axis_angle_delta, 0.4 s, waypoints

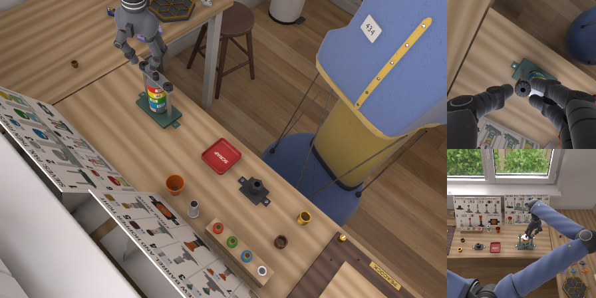R 698 -331 922, -1 0 -100, -73 69 0, 25, tips 0 -25 176, 15 23 178, -15 23 178. Base. Camera 894 359 1621, -33 -41 -85, -87 48 11

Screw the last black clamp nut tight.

position: 0.1 0.2 0.1; rotation: 0.00 0.00 1.00 44.3; gripper: 2.6; thumb: 0.0 0.0 0.0; index: 0.0 0.0 0.0; middle: 0.0 0.0 0.0
base: 0.0 0.0 0.0
